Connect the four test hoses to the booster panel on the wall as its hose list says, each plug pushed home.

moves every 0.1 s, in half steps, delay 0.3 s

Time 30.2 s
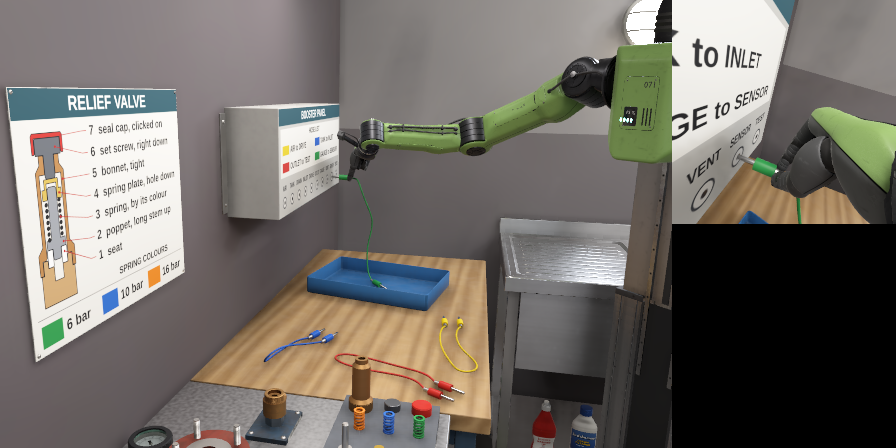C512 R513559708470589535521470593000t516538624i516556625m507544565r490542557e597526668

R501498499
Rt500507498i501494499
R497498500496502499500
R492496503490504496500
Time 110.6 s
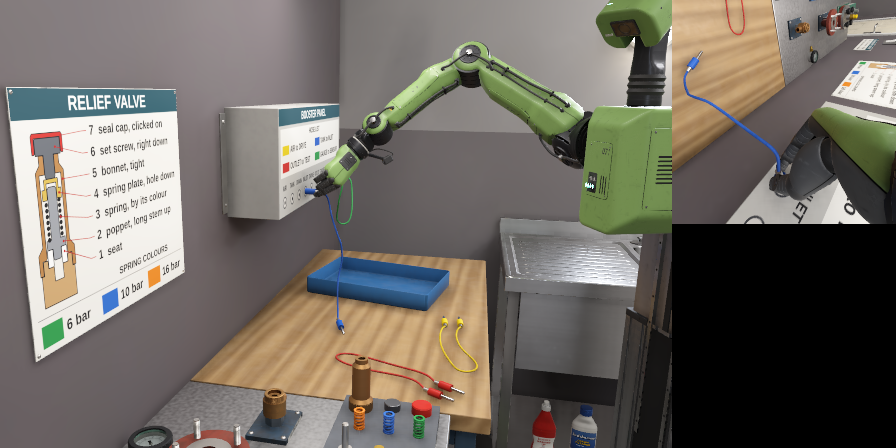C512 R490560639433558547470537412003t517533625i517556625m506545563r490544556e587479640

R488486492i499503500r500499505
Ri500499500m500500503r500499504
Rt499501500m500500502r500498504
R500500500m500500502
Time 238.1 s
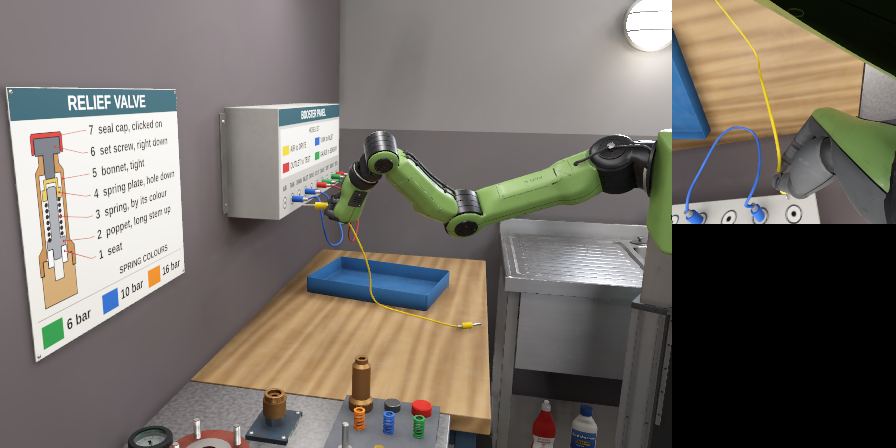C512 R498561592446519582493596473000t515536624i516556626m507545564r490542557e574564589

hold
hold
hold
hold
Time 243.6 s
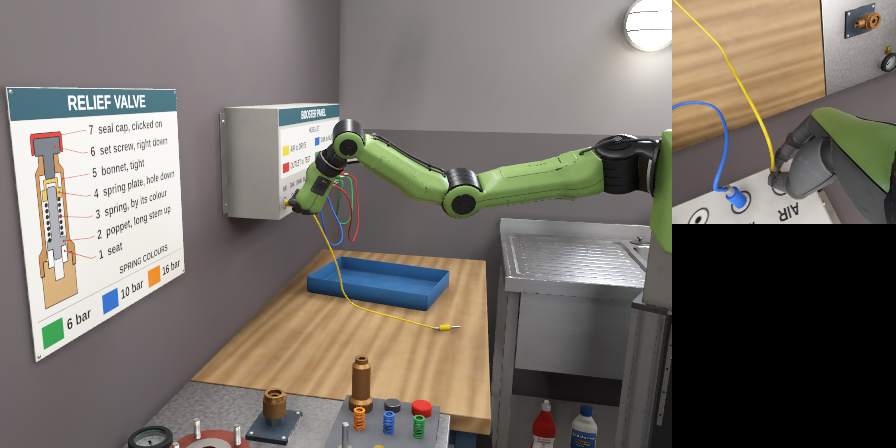C512 R479560595446532578479585451000t520536624i524553626m507545563r490543555e569552582

R492506506503498500500t498514495i496485493
R500500500504498498500t499504499i498497499
R500500500t500499500i500501500
Rt500498500i501502500
Rt500497500i501503500
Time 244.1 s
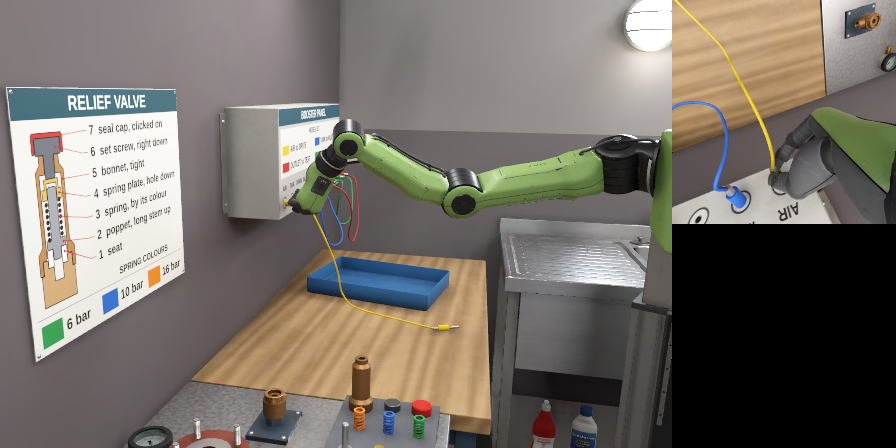C512 R479560595446531578479585452000t520536624i524553626m507545563r490543555e569552582

Rt500496500i501505500m500500501r500500501
R496496496496500502500t498492500i498511500m500499505r500498505
R492494488492500503500t496495500i494509500m500498507r500497506
R492492482490500502500t496497500i493506500m500499507r500498507
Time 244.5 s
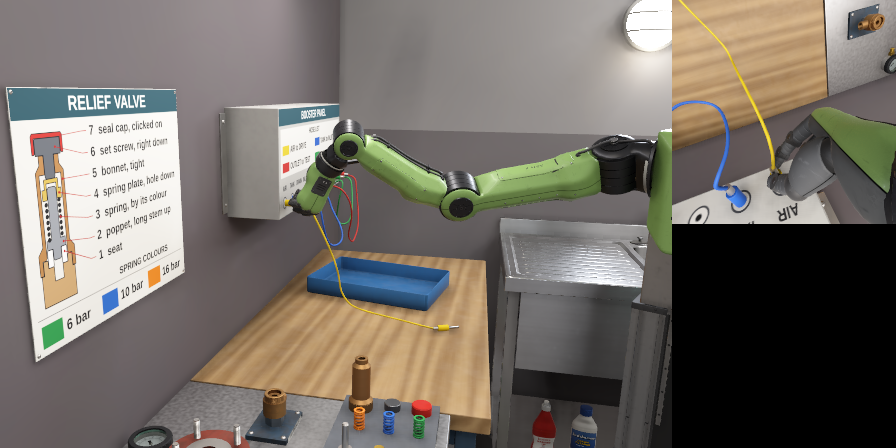C512 R479560595446531578480586453002t520533624i525556626m507545563r490543555e569553582

R495492482490500502500m499500506r500499505
R496494489i497501500r500500504
Rt499500500i497500500
Ri498500500m500500501
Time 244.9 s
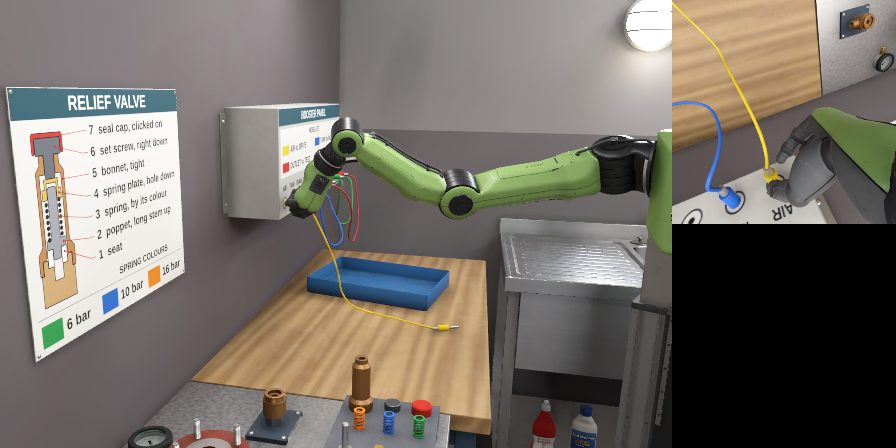C512 R478559593446534577479583449013t517527624i519566626m507543570r490540562e569551581

hold
R500498500t500502499i500497499
R496490504493504502500t500501500i500498500
R491480510485508502500
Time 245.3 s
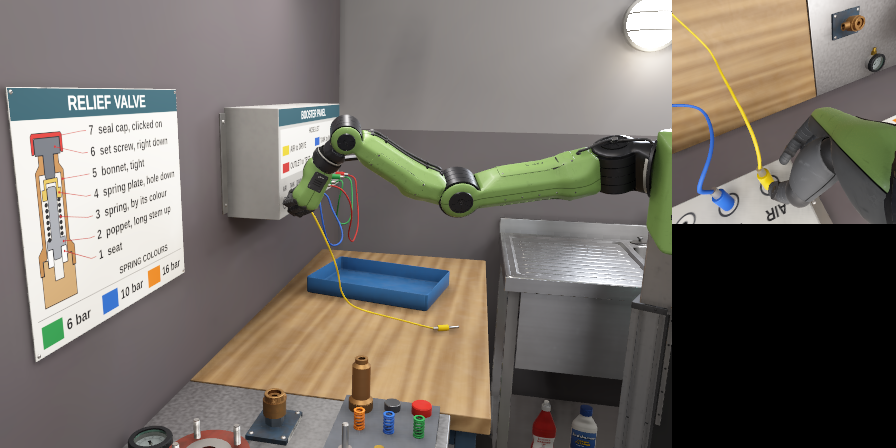C512 R477559592446535576478582447014t515527624i516567626m506543574r490540566e569550580

R487470518475512502500
R488466519470512500500
R491466519466514499500
R497472516463514499500
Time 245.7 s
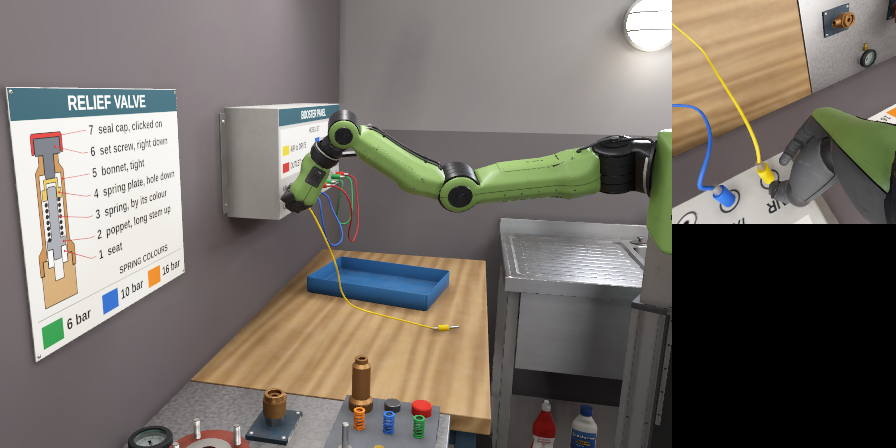C512 R476556593448540575476578442012t515528624i516566626m506543574r490540566e568547579

R501480511461514495500
R506488505463510494500
R514498496464510489500
R519510490468508488500
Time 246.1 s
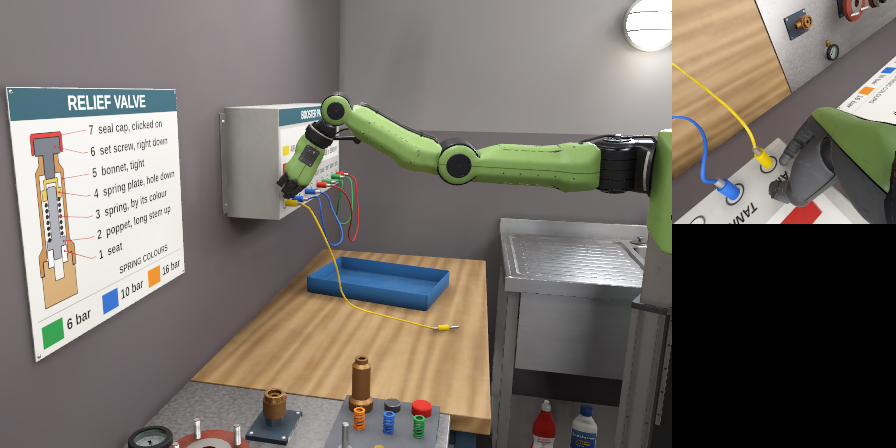C512 R475551597456559568470561427012t515528624i516566626m506543574r490540566e567533580

R519528493485506487500
R516540500502502486500
R510540504512500489500
R507530504512500492500
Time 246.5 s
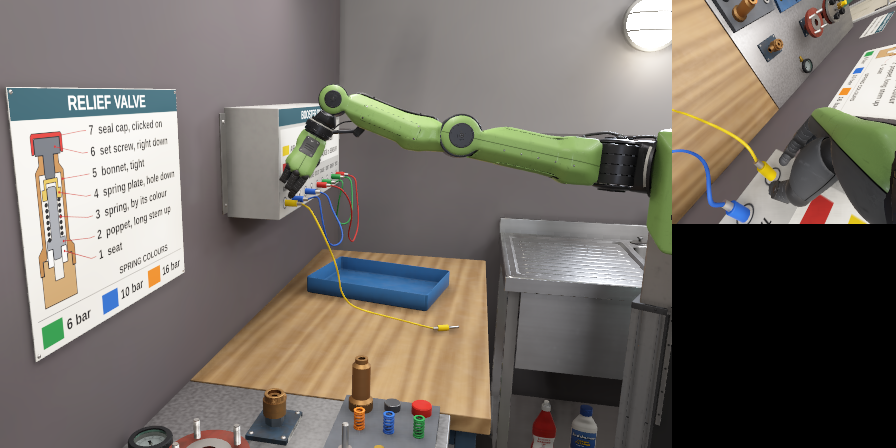C512 R478552595465576554468545416012t515528624i516566626m506543574r490540566e568520583

R506516502
hold
hold
hold
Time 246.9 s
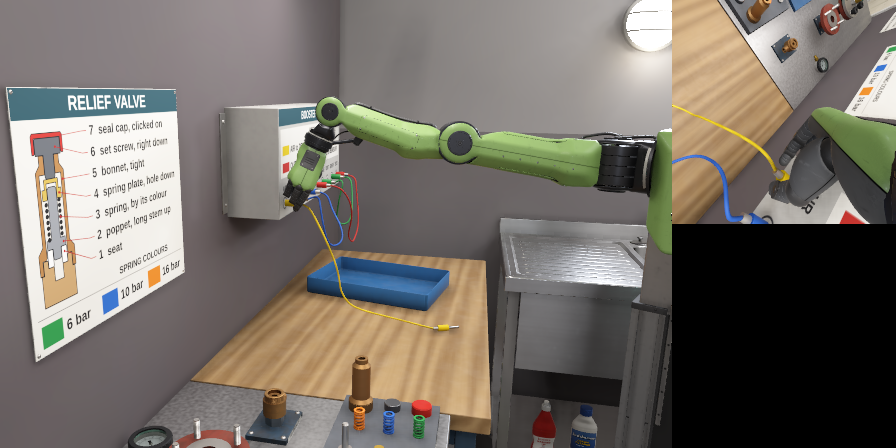C512 R480560596471575560471553420012t515528624i516566626m506543574r490540566e568523582

R496498465507508504500
R496500429515514508500
R498508397516518515500
R506516391514518523500
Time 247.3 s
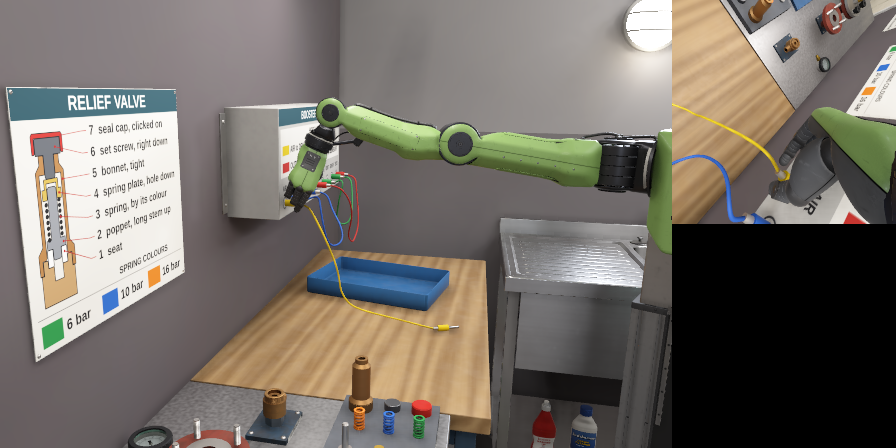C512 R480560596471575560471553420012t515528624i516566626m506543574r490540566e568524582

R513524397512516532500
R520530411508512536500
R525532423501506538500
R530534433498502538500
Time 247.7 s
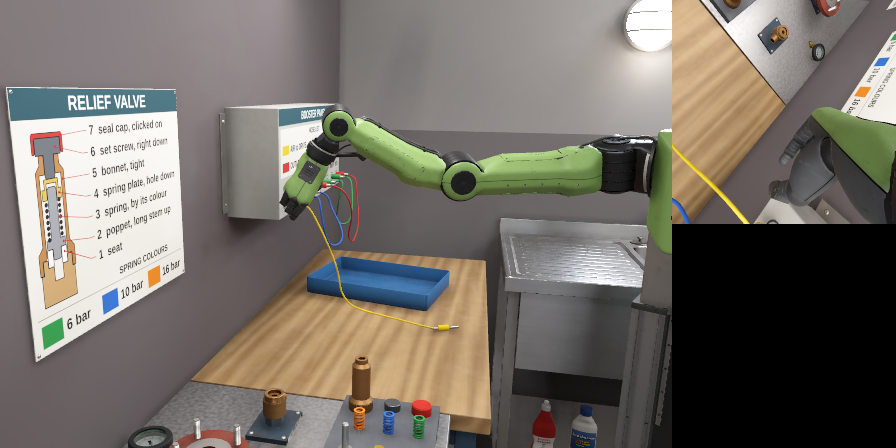C512 R480561576471564571455556431012t515528624i516566626m506543574r490540566e567540572

R533536441494498537500
R537538450491494537500
R538536457488492538500
R542534465485488535500
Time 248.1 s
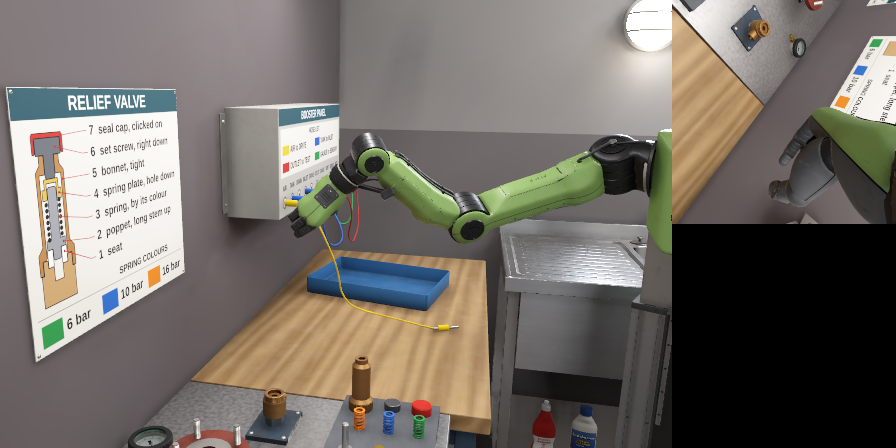C512 R485568561458553573438542434012t515528624i516566626m506543574r490540566e572563572

R543534469483486531500
R545534473483482528500
R545530476482478527500
R546528482480476522500
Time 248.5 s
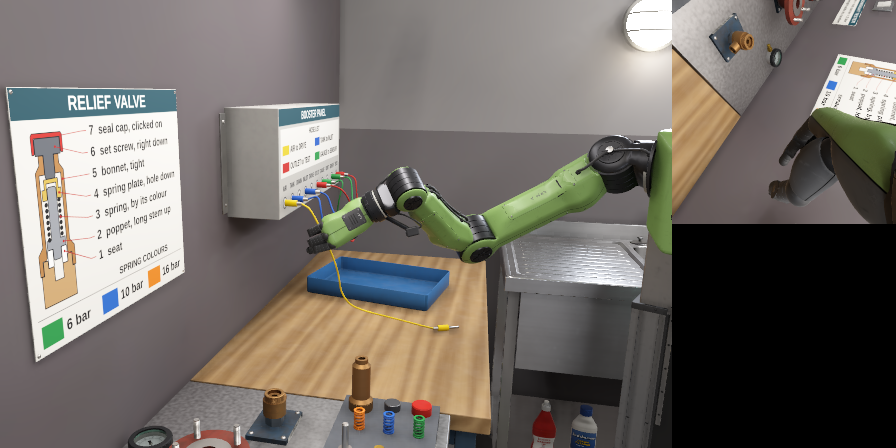C512 R493575552440546565435519426012t515528624i516566626m506543574r490540566e580578583

R544524483480474517500
R544520483478472513500
R541516480478468507500
R540512479480466501500
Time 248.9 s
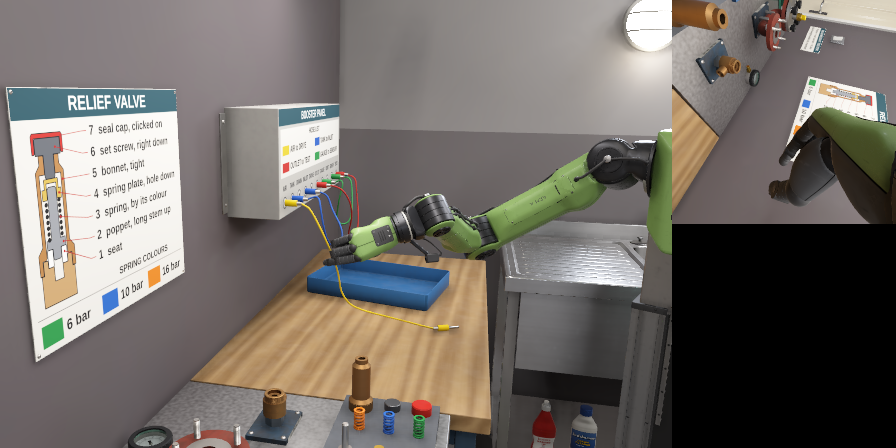C512 R502581548423542548446498416012t515528624i516566626m506543574r490540566e587582601

R535506478483466495500
R528500474485466490500
R525494469488466484500
R523488462490466478500
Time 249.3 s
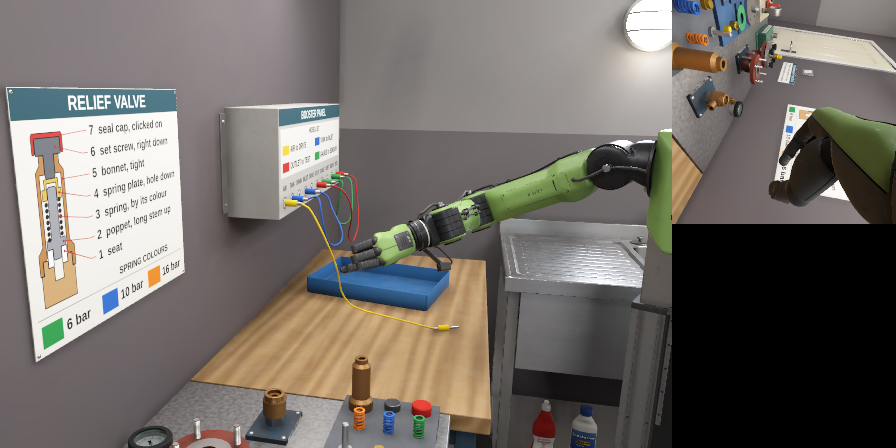C512 R509583543413543523467483407012t515528624i516566626m506543574r490540566e589569619

R520484456493468475500
R517482454494470473500
R515478452497472473500
R514474454500474470500
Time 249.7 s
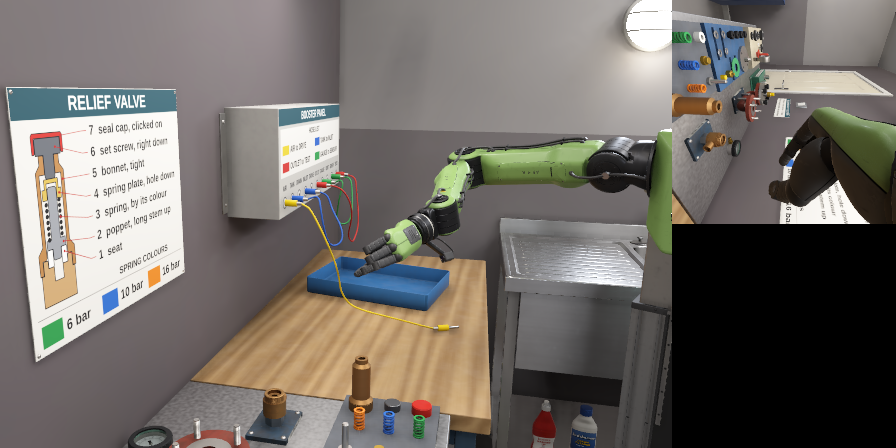C512 R515582535416554499487478403012t515528624i516566626m506543574r490540566e584542625

R516468455502474470500
R519466458502474470500
R522462463505476470500
R526460470507478468500
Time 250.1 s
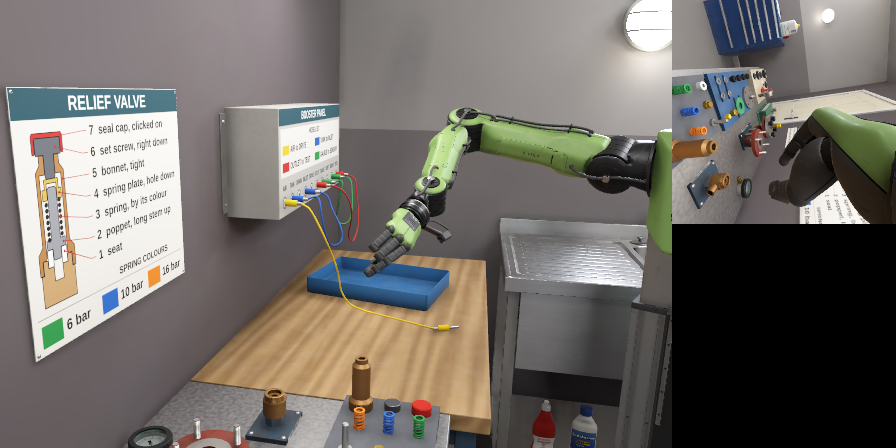C512 R518578524430570483502478403012t515528624i516566626m506543574r490540566e580518616

R530456475508480470500
R530458481508482473500
R526462488507484477500
R522470496506488481500
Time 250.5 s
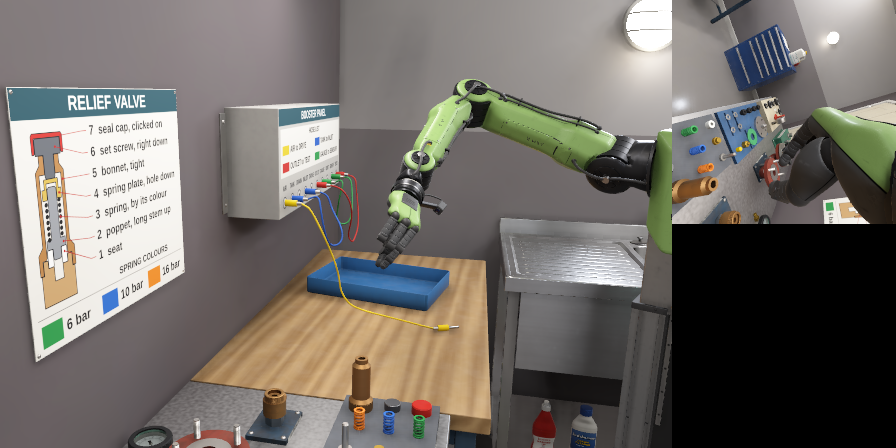C512 R524571517451583475514480403012t515528624i516566626m506543574r490540566e579502605

R514482499
hold
hold
R500500500500500500500
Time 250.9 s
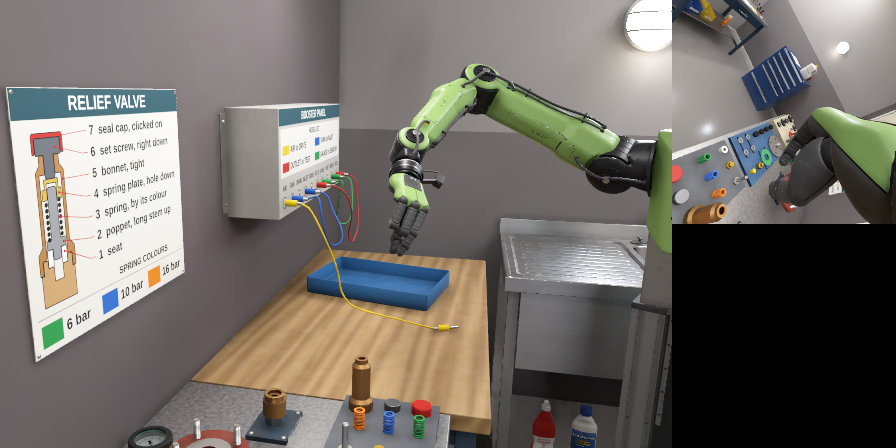C512 R529564515467591476521482404012t515528624i516566626m506543574r490540566e581494599

B500500499
B500500492
B500500479
B500500463
R499500504 B500500449
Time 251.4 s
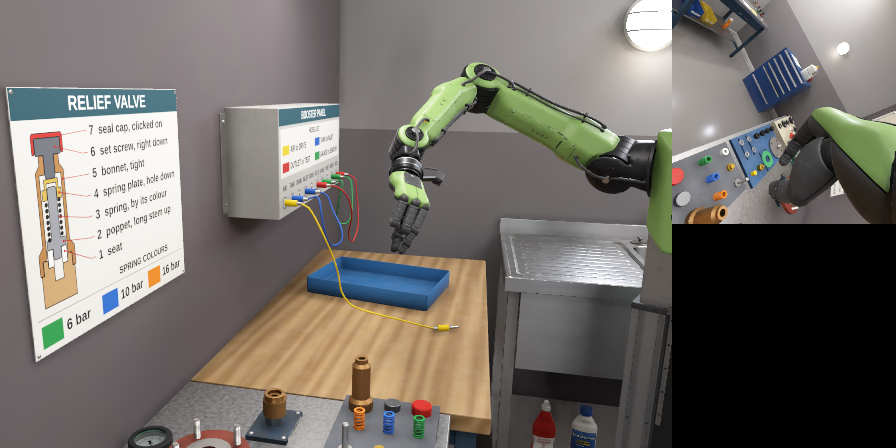C512 R530564515467591476521482404012t515528624i516566626m506543574r490540566e581494599

B500500437
B500500429
B500500425
B500500424
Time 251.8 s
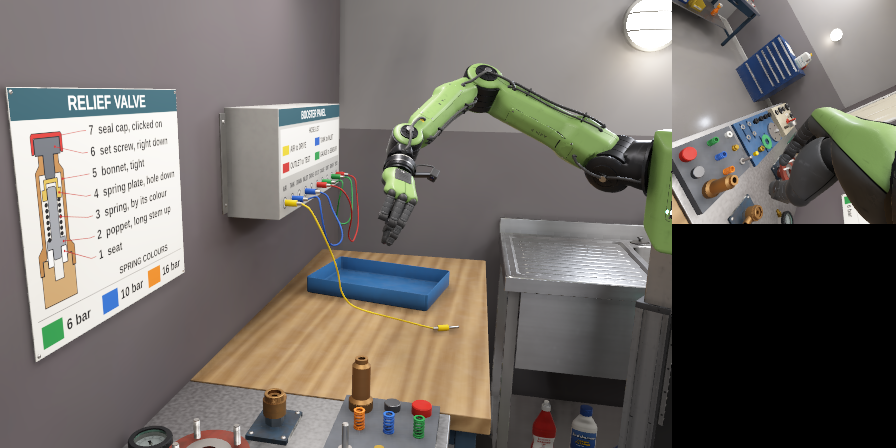C512 R525564534464591480510482402012t515528624i516566626m506543574r490540566e585494609

R500500500 B500500426
B500500431
B500500440
B500500451
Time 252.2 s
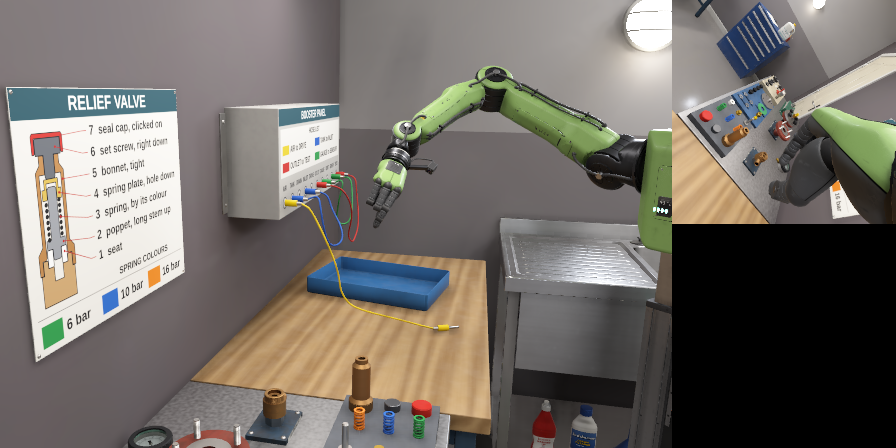C512 R524564571461591488489482402012t515528624i516566626m506543574r490540566e598494631

R501498496 B500500466
B500500481
B504500494
R500500494 B515500500
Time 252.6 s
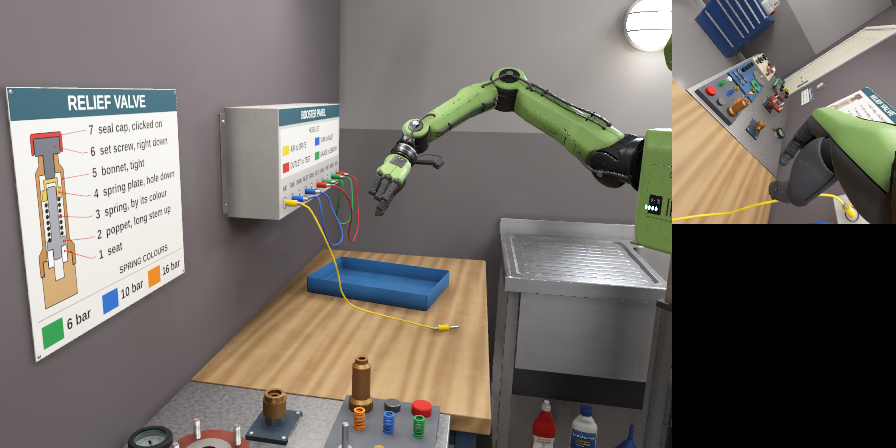C512 R528564599459591494473482406012t515528624i516566626m506543574r490540566e612494648

B531500501
B546500499
B555500499
B557500498
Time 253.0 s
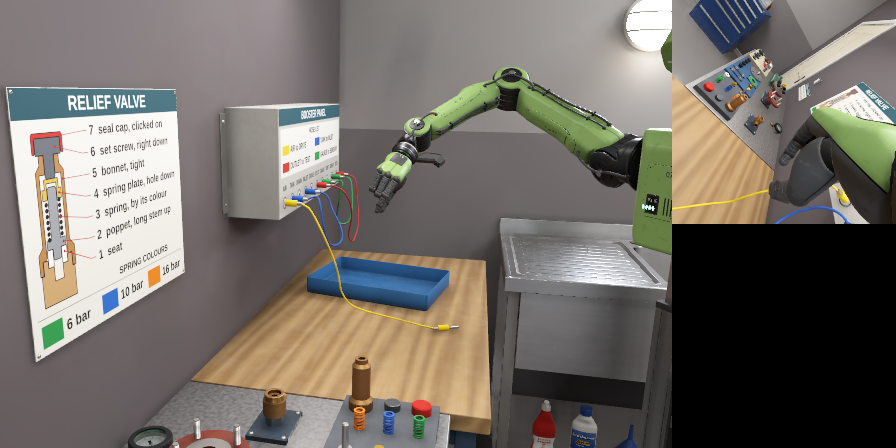C512 R527563601459591495471481406012t515528624i516566626m506543574r490540566e613494650

B553500498
B544500498
B530500498
hold
